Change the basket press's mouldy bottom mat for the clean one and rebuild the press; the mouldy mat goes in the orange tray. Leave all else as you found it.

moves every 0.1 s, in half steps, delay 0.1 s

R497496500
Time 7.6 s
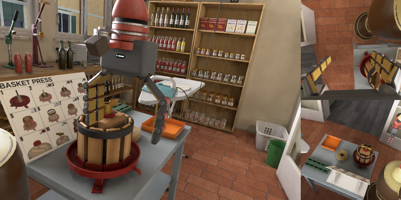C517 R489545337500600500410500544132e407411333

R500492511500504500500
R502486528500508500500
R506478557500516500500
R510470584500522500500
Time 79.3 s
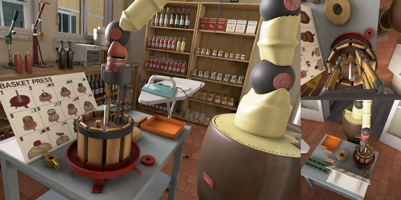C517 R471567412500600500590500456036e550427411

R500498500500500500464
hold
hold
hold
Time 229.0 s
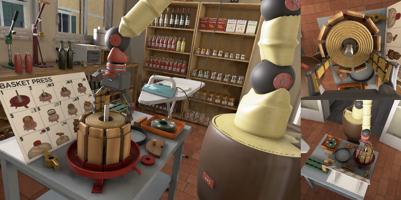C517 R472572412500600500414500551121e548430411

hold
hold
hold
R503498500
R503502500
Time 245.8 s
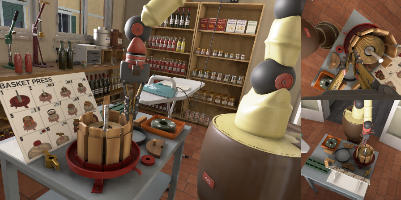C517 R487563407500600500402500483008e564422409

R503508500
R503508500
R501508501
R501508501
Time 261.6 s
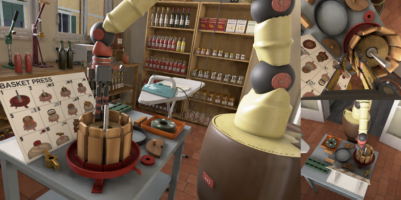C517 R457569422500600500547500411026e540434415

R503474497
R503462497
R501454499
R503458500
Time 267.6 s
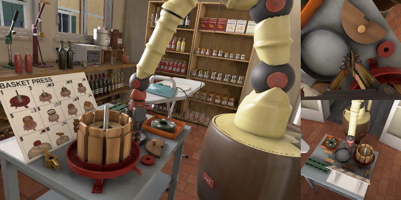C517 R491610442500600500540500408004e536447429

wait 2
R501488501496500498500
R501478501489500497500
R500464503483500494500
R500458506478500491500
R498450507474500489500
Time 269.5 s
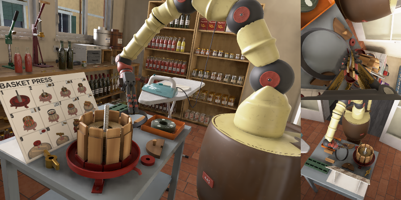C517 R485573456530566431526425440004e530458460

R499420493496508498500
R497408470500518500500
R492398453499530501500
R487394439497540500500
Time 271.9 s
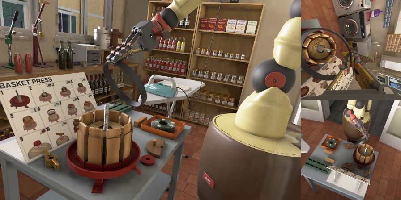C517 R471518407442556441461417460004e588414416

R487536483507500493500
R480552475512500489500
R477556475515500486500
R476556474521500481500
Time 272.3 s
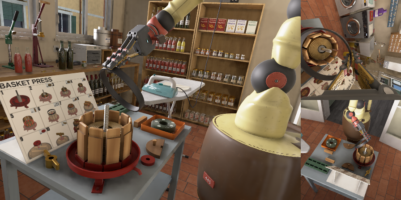C517 R467528403446563445456423454004e581416417

R474556469522500477500
R474552469525502474500
R474546469528500474500
R474544469529500473500
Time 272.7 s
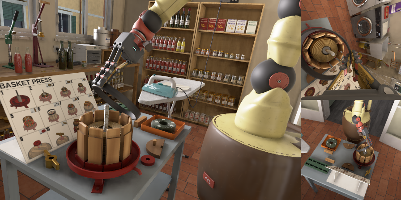C517 R462538398457578455445438444004e570417415

R474542469529500473500
R474542472529500473500
R478540477528500474500
R482538481526502476500
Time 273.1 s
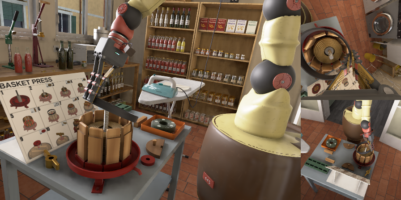C517 R456548391474592472436462433004e555419410

R488536484525502477500
R491534487522500480500
R492532491519500482500
R495528494515500486500
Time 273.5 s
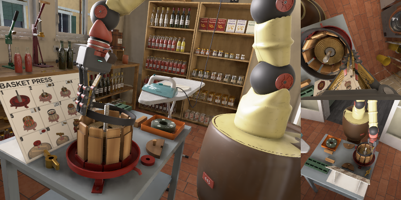C517 R452557388488598487432483429004e544425404

R496522496515500489500
R502514496
R502506496504500496500
R504502499
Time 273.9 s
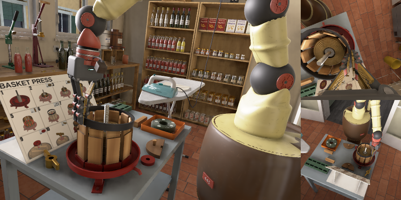C517 R451562387494600494431491428004e539428402

R503502500
R501500501500500500500
hold
R504496502500500500500
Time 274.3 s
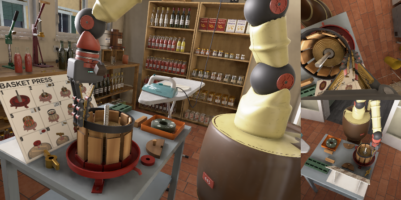C517 R451563387493600493431490428004e539429402

R504496502
hold
hold
R501498501500500500514
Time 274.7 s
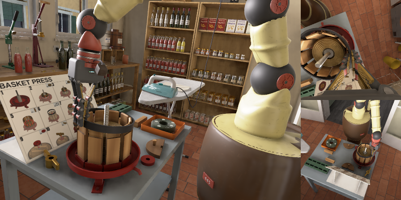C517 R451563387493599493431490428004e539429402

R501496501500500500506
R504494502
R503492500
R503492500
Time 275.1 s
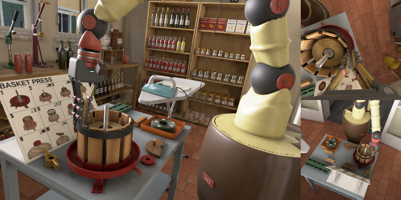C517 R451562387493599492431489429012e539428403

R503492500
R504492502504500496500
R506492503507500493500
R505494506510500490500
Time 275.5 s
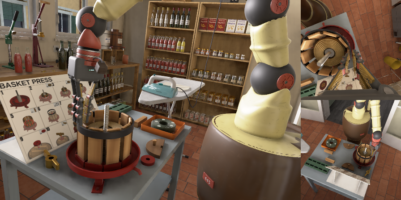C517 R452561387495600495431493428012e539428402

R505496506509500492500
R506496503506500495500
R506496500503500497500
hold
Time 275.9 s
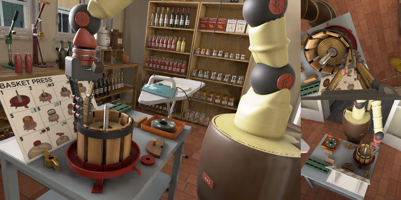C517 R452561388499600500430499428012e538429401

R503496500501500499500
R501496501
hold
hold
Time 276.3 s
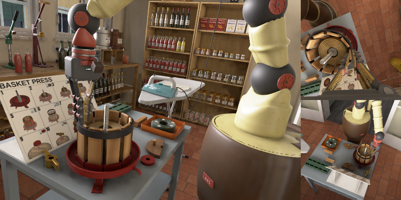C517 R452561388500600500430500428012e537430401

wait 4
R503496503
hold
hold
R503498500
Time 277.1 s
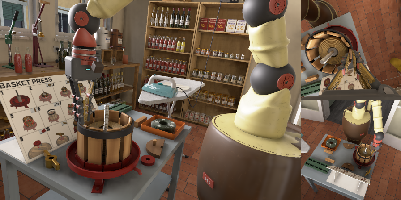C517 R453561388500600500430500428012e537430401

hold
R503488500500500500524
R503470500
R503448500
R503428500
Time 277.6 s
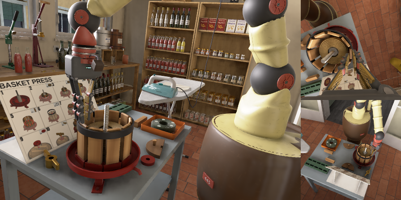C517 R453558388500600500430500428012e540428401

R515418513500496500500
R540422534500490500500
R566448559500484500500
R588484577500478500500
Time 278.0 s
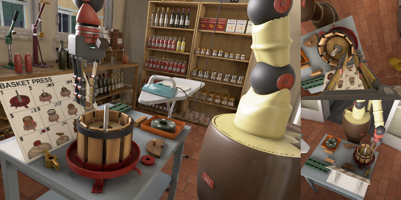C517 R459542394499600500435500424035e551420405

R597518587501474499500
R597536590501474499500
R593546586501474499500
R593550583500476497500
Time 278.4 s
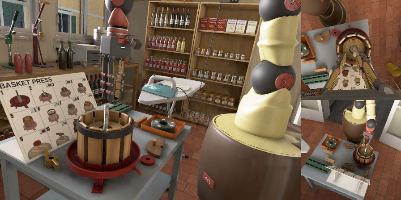C517 R476547410499600500448499415036e563416411

R592556581501476499500
R592560581501476499500
R589568578501476499500
R583574575501478499500
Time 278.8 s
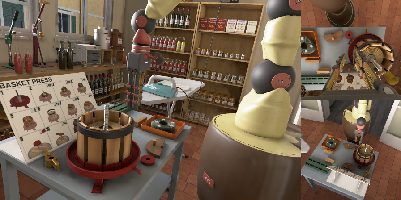C517 R494559426499600499463499407036e568415416

R577584568503480500500
R570596561503482500500e455526539
R558602550503484500500e437538544
R542606537501488499500e425548545
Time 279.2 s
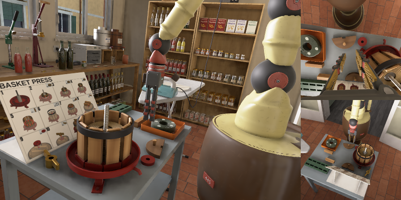C517 R509577439499600499476499403036e561420424

R527592524e431550537
R515566510503496500500
R506536503
R506516497
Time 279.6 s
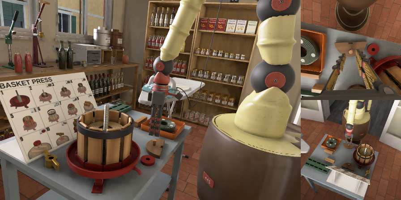C517 R513594444500600499481499402036e550428430

R503504500
hold
hold
R501498499
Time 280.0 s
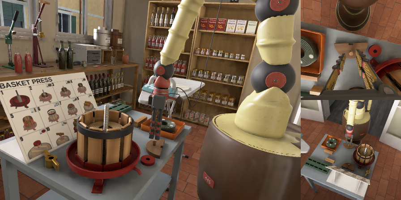C517 R513595444500600500481500402036e549429431

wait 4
R503496497
hold
hold
R501498499
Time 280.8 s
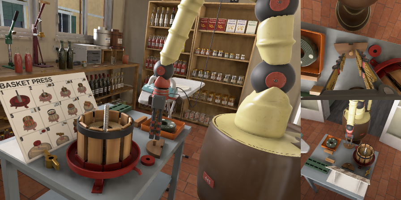C517 R513595444500600500481500402036e550429430

hold
R501500499
R501518499500502500500
R500536497
R502546496500502500500
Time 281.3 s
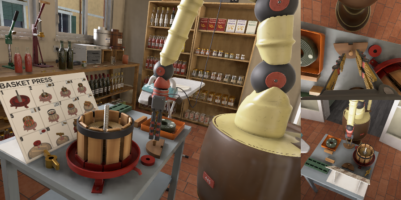C517 R513598444500600500480500402036e546432432

R501540499
R504524499
hold
hold
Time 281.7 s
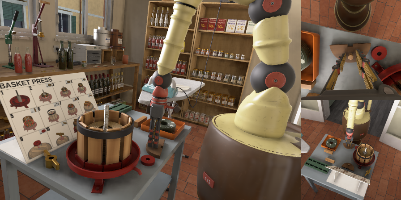C517 R513606443500600500480500402036e541436433

hold
hold
R500498500500500500464
hold
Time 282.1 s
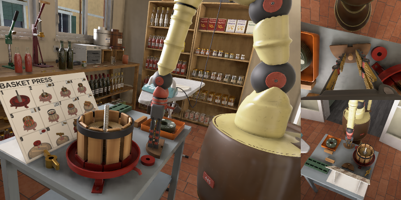C517 R513606443500600500480500402036e541436433

hold
hold
hold
hold
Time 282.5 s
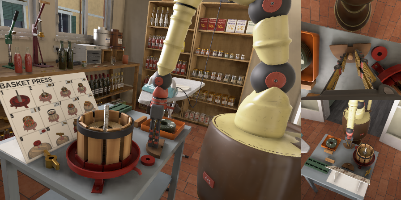C517 R513606443500600500480500402021e541436433

hold
hold
hold
hold
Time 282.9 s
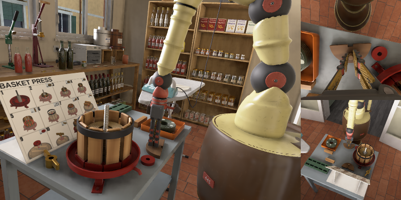C517 R513606443500600500480500402015e541436433

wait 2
R501472499
R501446499
R499410496500498500500
R497390491500496500500
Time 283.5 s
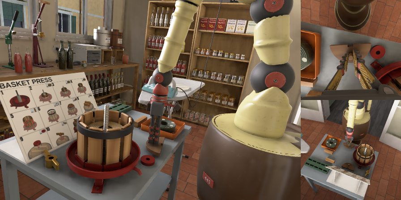C517 R513599443500600500480500402015e549429430

R486374485500490500500
R478372474500482500500
R465376462499474499500
R454382450499468499500
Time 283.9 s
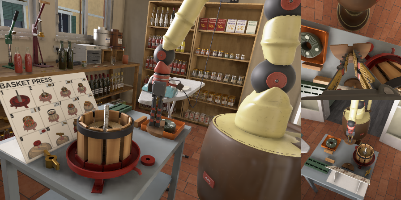C517 R510575439499600501489501401016e567417421

R443394441499460499500
R435402432500454500500
R428416425499448499500
R422424419499446499500
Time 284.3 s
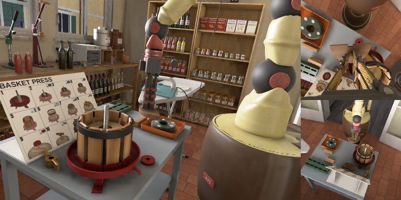C517 R496552425500600501522501402015e573413414

R418436415497442500500
R414444410499440501500
R413454409499438501500
R412462407499436501500
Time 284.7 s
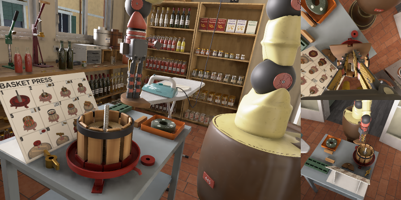C517 R481542410500600501555501416015e566414409

R410480406497436500500
R414502410499438501500
R433540428499452501500
R458568455497468503500
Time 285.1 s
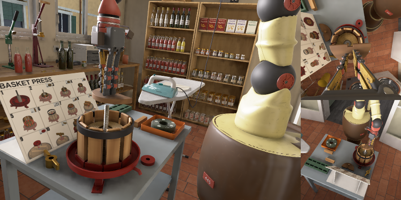C517 R463540391501600501585500447015e552420403

R488570490497484503500
R506552519
R514532530
R516522529
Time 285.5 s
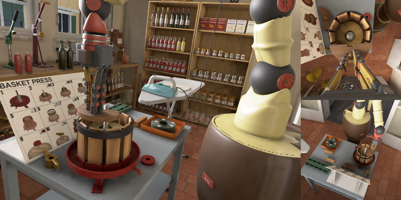C517 R461553390500600500590500456015e547423403

R509514516
hold
R501500501
hold
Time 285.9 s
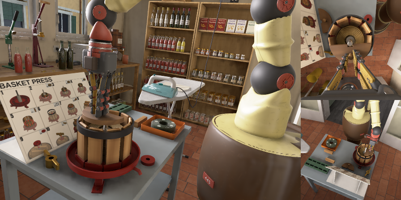C517 R462556393500600500590500456015e546424403

hold
hold
R503496500
hold
